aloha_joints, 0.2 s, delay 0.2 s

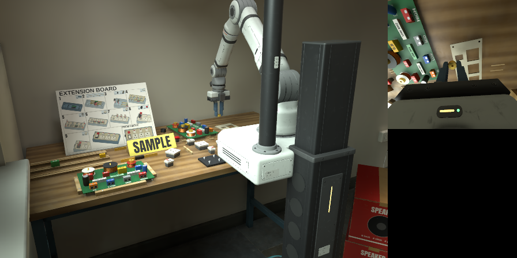R joints 4 44 99 0 37 -4, 617 -35 85, -1 0 -100, 1 -100 0, 20. Torso joints 572. Base. Camera -860 716 544, 88 -36 -31, -39 -92 -2
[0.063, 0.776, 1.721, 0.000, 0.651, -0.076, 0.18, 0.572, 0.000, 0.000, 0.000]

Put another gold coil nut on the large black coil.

[-0.131, 0.683, 1.929, 0.005, 0.541, -0.224, 0.00, 0.572, 0.000, 0.000, 0.000]
